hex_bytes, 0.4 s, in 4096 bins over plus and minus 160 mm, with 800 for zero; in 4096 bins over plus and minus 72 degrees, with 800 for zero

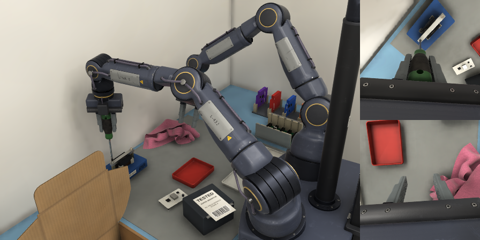R -10 805 1319, -21 94 -27, -79 0 61, 50. L -276 718 1160, -4 100 3, 100 4 -1, 32. Base. Camera 939, -2 52 86, 100 5 0

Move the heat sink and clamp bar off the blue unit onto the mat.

8008008008008008008BA8068047CF7FF803C5BFFC800800800
